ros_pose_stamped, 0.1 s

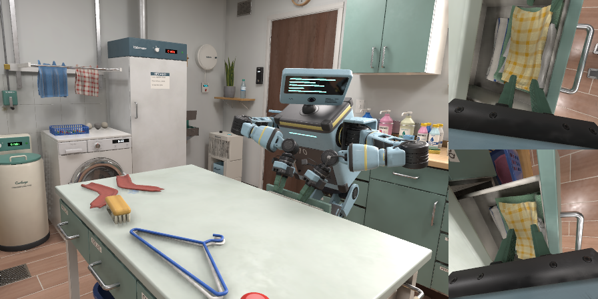R 449 84 833, 39 5 -92, -92 0 -39, 28. L 452 223 832, 37 -33 -87, -92 0 -39, 26. Base. Camera 1575 1003 1300, -64 -74 -20, -76 65 3
right_pose: {position: {x: 0.4485, y: 0.0840, z: 0.8329}, orientation: {x: -0.696, y: 0.689, z: -0.126, w: 0.159}}
right_gripper: {position: 0.0281}
left_pose: {position: {x: 0.4522, y: 0.2233, z: 0.8319}, orientation: {x: -0.658, y: 0.708, z: -0.254, w: 0.026}}
left_gripper: {position: 0.0256}
base: {forward: 0.0000, left: 0.0000, turn_left: 0.000}

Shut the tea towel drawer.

right_pose: {position: {x: 0.4365, y: 0.0840, z: 0.8638}, orientation: {x: -0.696, y: 0.687, z: -0.132, w: 0.160}}
right_gripper: {position: 0.0301}
left_pose: {position: {x: 0.4402, y: 0.2238, z: 0.8636}, orientation: {x: -0.657, y: 0.708, z: -0.259, w: 0.029}}
